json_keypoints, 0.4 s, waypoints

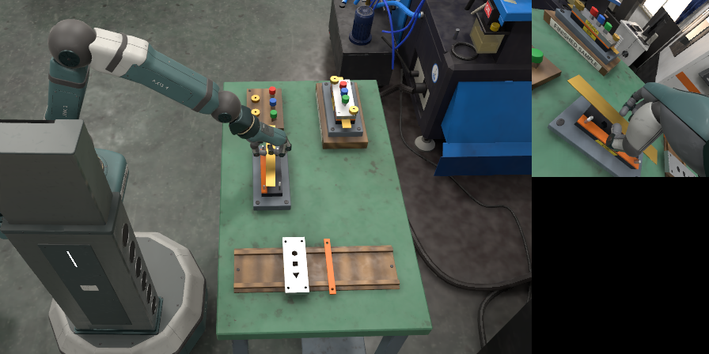R 94 -513 74, -1 1 -100, 4 -100 -1, 9, tips 18 29 106, 18 64 108, 6 44 67. Base. Camera -802 -500 1171, 60 0 -80, 1 -100 1
{"arm": {"points": [95.0, -514.2, 193.7, 93.7, -498.7, 73.8, 95.0, -528.1, 73.6], "thumb": [18.3, 29.2, 106.3], "index": [17.6, 63.5, 108.3], "middle": [6.3, 43.8, 67.4]}, "base": [0.0, 0.0, 0.000]}

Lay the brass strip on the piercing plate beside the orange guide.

{"arm": {"points": [75.7, -525.3, 184.7, 72.7, -502.1, 66.3, 73.4, -528.0, 64.0], "thumb": [18.4, 30.8, 104.7], "index": [18.7, 59.8, 106.2], "middle": [6.3, 43.8, 67.3]}}
